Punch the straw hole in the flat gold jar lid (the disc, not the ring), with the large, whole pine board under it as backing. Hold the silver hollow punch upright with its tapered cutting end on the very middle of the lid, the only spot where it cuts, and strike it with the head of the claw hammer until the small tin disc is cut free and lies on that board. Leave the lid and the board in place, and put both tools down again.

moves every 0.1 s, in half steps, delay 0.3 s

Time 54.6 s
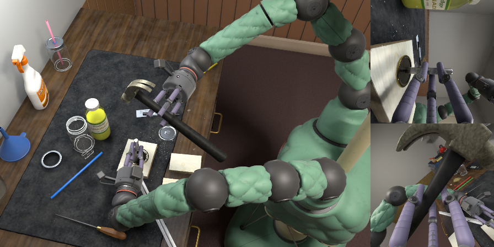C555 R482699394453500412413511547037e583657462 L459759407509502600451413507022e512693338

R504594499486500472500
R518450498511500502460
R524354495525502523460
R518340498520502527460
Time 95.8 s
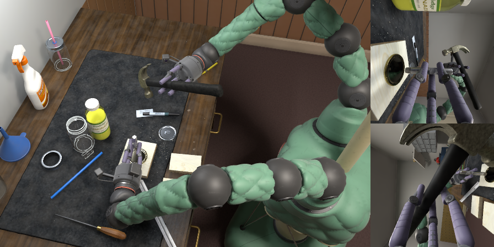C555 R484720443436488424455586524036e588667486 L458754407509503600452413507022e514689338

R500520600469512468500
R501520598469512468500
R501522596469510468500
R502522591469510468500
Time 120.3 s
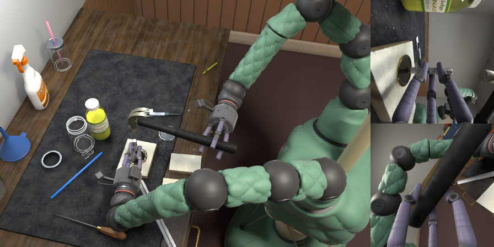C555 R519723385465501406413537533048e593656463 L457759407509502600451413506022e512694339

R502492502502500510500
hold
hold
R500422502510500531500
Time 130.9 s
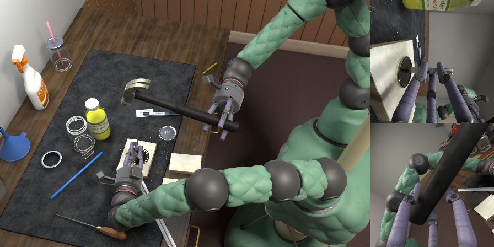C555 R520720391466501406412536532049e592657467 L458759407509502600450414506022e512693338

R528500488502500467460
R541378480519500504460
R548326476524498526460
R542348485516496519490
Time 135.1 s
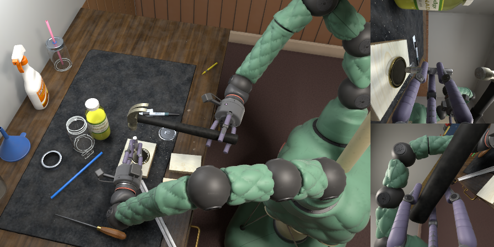C555 R524724390465500406414539532049e596655467 L458756407509502600451413506022e513691338

hold
hold
hold
hold
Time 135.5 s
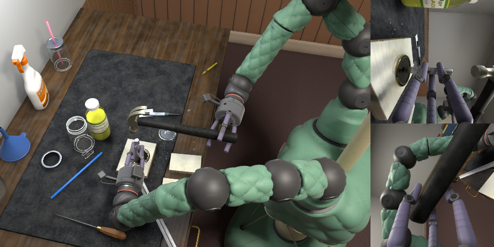C555 R524725391465500406417546531049e595655467 L459759407509503600451413507022e513692338

R514420497512500538500 L502494500
R523348493524500567500 L502492500
R531298490530500588500 L504492499
R534306489532498585500 L506492501
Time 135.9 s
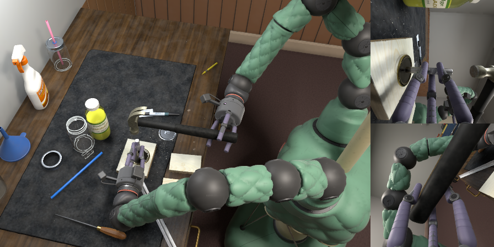C555 R524724391465500406416545531049e597654467 L459759407509503600450413507022e513692338

R527350492523498565500 L504496501500500500500
R516408497515500542500
R498536502497502496500
R483662507481502455500e373548509
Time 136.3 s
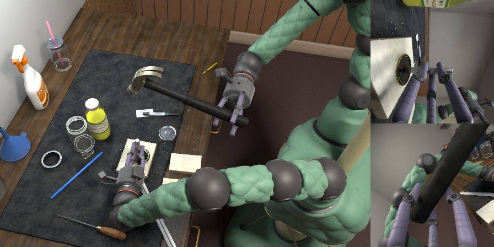C555 R529694389466501406406501534049e619642465 L459758407509503600451413507022e513692338

R472756512470500420500e299598516 L502496500
R468776515466500413500
R474764513467500419500
R480752512471502426500
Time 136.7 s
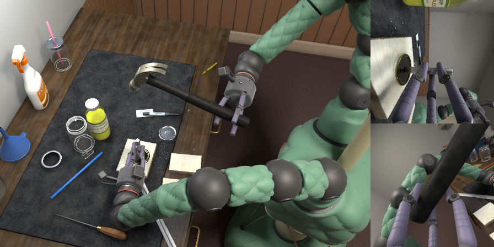C555 R527710390465500406408519534049e606647466 L459758407509503600450413507022e513692338

R493666507
R521546494493500456500
R543412481508498488460
R560338474519498514460
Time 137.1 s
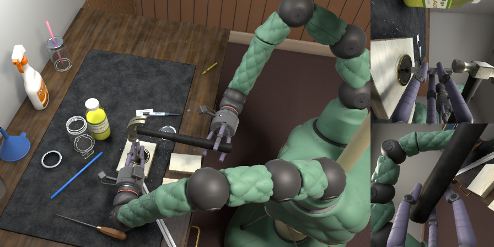C555 R521748392465495407416546529052e578673470 L460759407509504600450414508022e513692338

R557330478517496523460 L494492501
R546380485510496518490
R517438494504498511490
R506474499503498505490 L500498502
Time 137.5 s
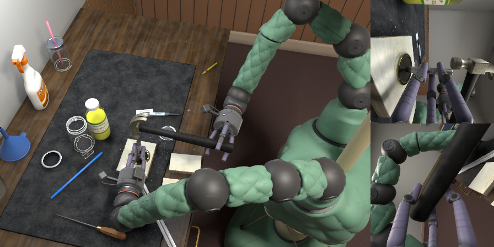C555 R527731390464500407414540533050e592657467 L460758406509502600451413507022e513692338

hold
hold
R504492501503500514500
R502494502503500514500
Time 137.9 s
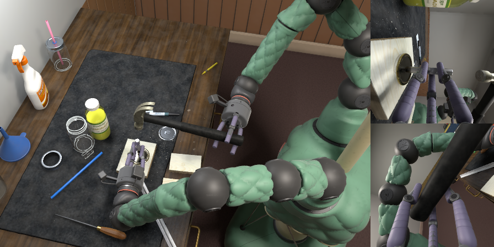C555 R529724389465501406414540532050e598653466 L459759407509503600450414507022e513692338

R502494502503500514500
R502494502503500514500
hold
hold
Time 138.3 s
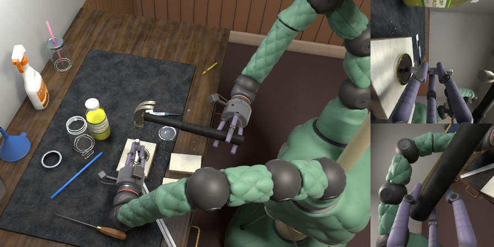C555 R529724389465501406413537532050e598653466 L459758407509503600450413507022e513692338

hold
R500388500515500544500
R500280500528500578500
R502264500529500584500
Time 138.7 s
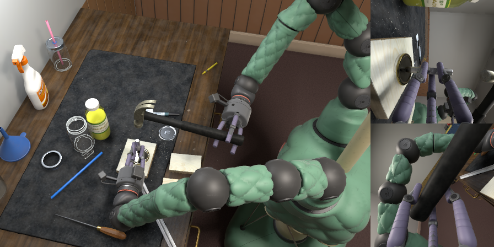C555 R529724389465500406413536532050e598653466 L459758407509503600450413507022e513692338

R510436500510500531500
R506636501485502464500e395552507
R500644502481502457500
R500486500501500506500
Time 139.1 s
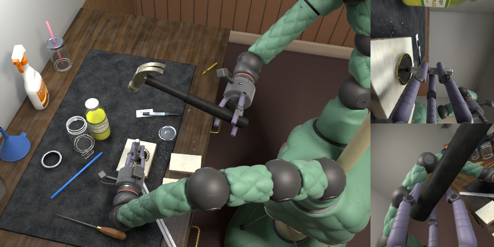C555 R529696389466501406406501534050e617642465 L460758407509503600451413507022e513692338

R504318501523498565500
R510384500518500549500
R509566502496502489500
R502708502475502438500
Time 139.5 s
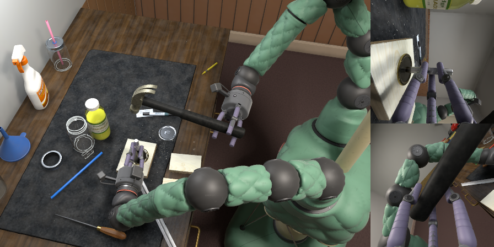C555 R528703389466500406407513534049e612644465 L459759407509503600450414507022e513692338

R498688502476500440500
R504600501
R508526500 L506492501
hold
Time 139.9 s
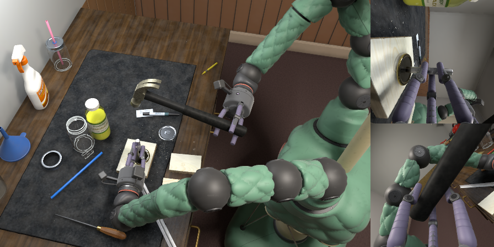C555 R528720389465500406411532533049e600651466 L459759407509503600450414507022e513692338

hold
hold
hold
R502388502515500542500
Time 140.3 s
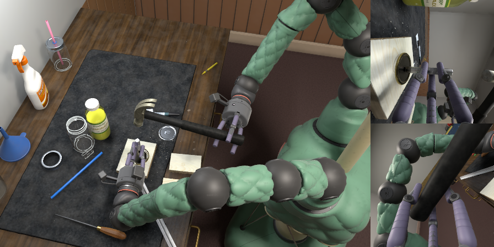C555 R529724389465500406412535533049e598653466 L460758407509503600450413507022e513692338

R502280500528500576500
R502266500529500584500
R508436500511500533500
R505636503484502462500
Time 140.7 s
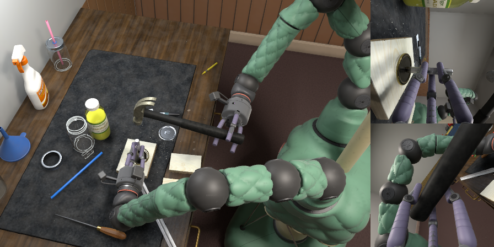C555 R528712389465500406409523534049e607647466 L459759407509503600450414507022e513692338

R498644502481502455500
R500486500501500504500
R506318499523498565500
R510382500519500551500
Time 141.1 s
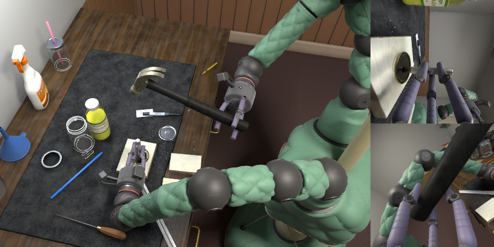C555 R529714389465500406409524534049e605648466 L459759407509503600450414507022e513692338

R511566502496502491500
R503676504479502449500
R498562502492500479500
R502370500515498546500
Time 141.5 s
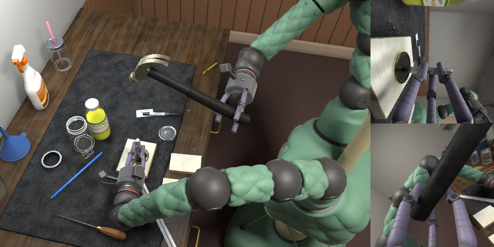C555 R530699389465500406406503535050e615643465 L460758407509503600451413507022e513692338

R508336500523500565500 L508492500
R510488500506502517500e496496501
R504666501482502453500
R496624501484500460500
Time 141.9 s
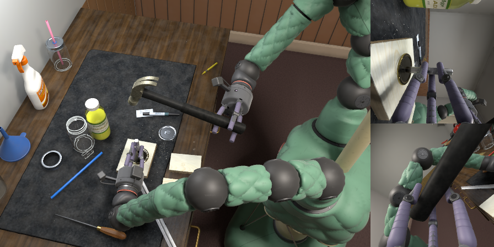C555 R529697389466500406406504534049e616643465 L460758407509503600450413507022e513692338

R500450500506498517500
R508314500524500569500
R513416502517502542500
R508604500491502477500
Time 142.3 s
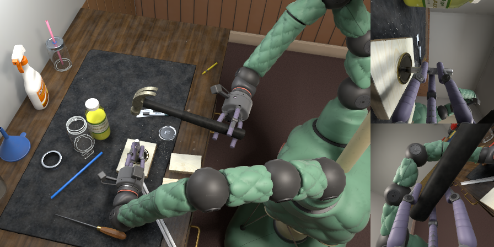C555 R528712389466500406409525533049e606647466 L459759407509503600450414507022e513692338

R498666502480502451500 L498500500
R498526500496500493500
R504338501520498557500
R510356500522500557500
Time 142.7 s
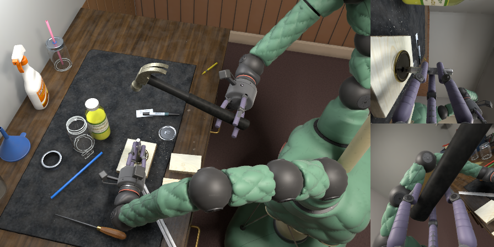C555 R529712389465500406409521534049e606647466 L460759407509503600450413507022e513692338

R510528500501500504500
R502696502478502443500
R498702502475500436500
R504620501
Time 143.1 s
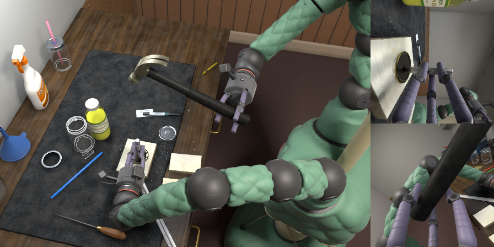C555 R530698389466500406406502534050e616643465 L460758407509503600451413507022e513692338

L506492501
R508504500504502509500
hold
hold
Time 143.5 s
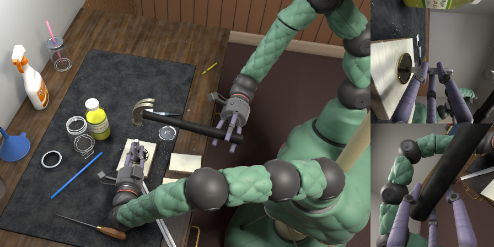C555 R529723389466500406412535532049e598653466 L459758407509503600450413507022e513692338

hold
hold
hold
hold
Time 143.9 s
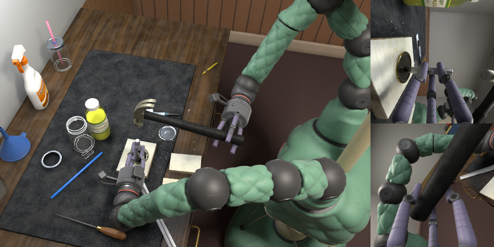C555 R529724389465500406413536533049e598653466 L460758407509503600450413507022e513692338

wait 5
L500492502
L498488502
L496484503
L495486505
L495490505
hold
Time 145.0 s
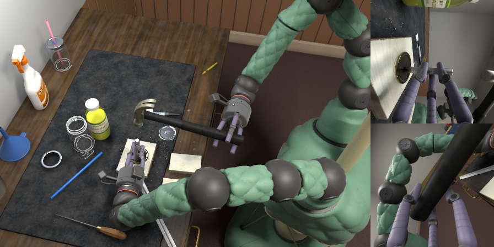C555 R529724389465500406413536533049e598653466 L459758407509503600450413507022e513691338

hold
L502494500
hold
hold
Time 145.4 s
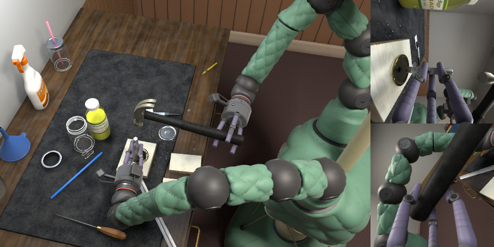C555 R529724389465500406413536533049e598653466 L458757408509503600450413507022e513691339

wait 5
R502376500
R502258500
R504300501
R508500500
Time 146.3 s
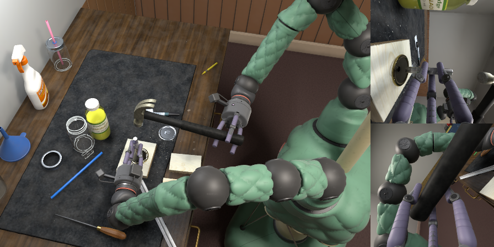C555 R529722389465501406413537533049e600651466 L458757408509503600450413507022e513691339

R507644503
R498550502
R500368500500498502500
R506382499
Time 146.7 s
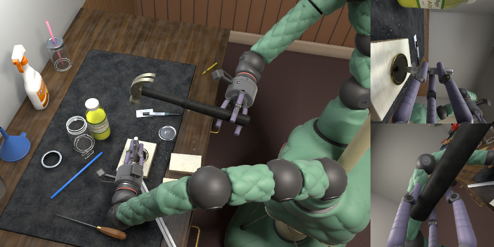C555 R529709389465500407412532534049e609646465 L458756407509503600451413507022e513691339

R512558500e448522504
R507646503
R498518502
R502352500
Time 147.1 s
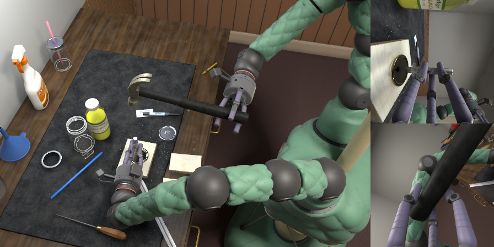C555 R529700389465501406411531533049e614643465 L459756407509503600451413507022e513691339

R510406500 L508490500
R510590500
R504704501
R500672502
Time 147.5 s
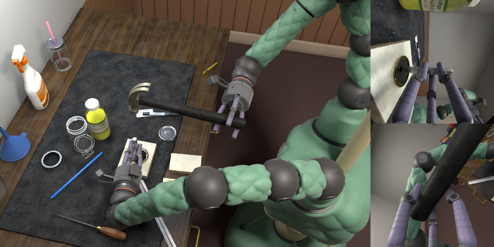C555 R529696389466501406412535532049e616642465 L458756408509503600451413507022e513691339

hold
L506490499
hold
L502496500
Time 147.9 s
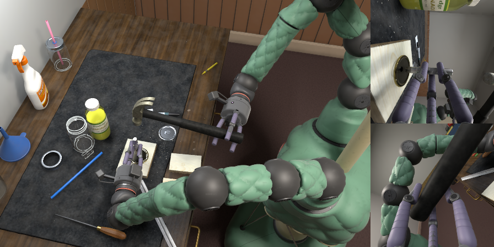C555 R529723389465500406413537532049e598652467 L458757408509503600450414507022e513691339

R500496500
hold
R502494502
hold
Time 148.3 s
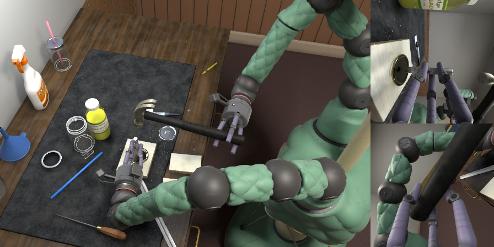C555 R529724389465500406412536532049e598653466 L458757408509503600450413507022e513691339

hold
R502494502519500555500
R502494502530500586500
R502492500516500548500
R504496499494500481500
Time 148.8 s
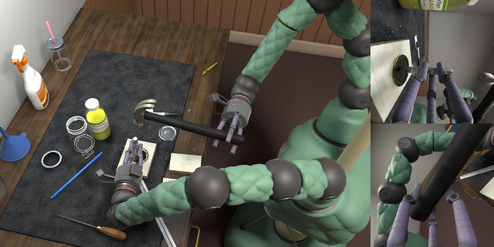C555 R529724389465500406411531533049e598653467 L458757408509503600450413507022e513691339

R502498500498500488500
R502496502514500540500
R504492501508500529500
R504492501492500479500
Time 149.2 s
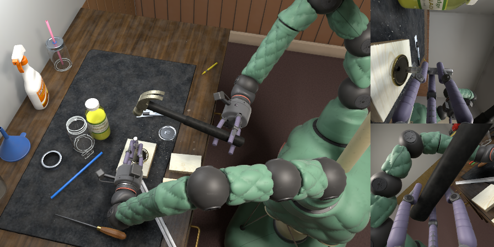C555 R529724389465501406409523534049e598653466 L458757408509503600450413507022e513691339

R502496500496500489500
R500496500512500538500
R502492502508500529500
R504492501490498469500
